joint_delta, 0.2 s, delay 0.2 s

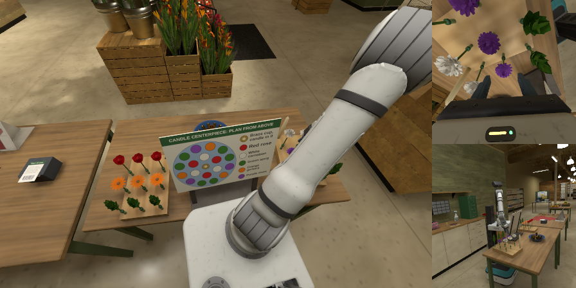R joints 59 28 117 21 42 -131, 329 -351 211, 15 21 -97, -83 56 0, 60. Torso joints 608. Base. Head -14 54. Camera -5 133 830, 57 -14 -81, -24 -97 0

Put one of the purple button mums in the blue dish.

R488528509519463488497 B500500500
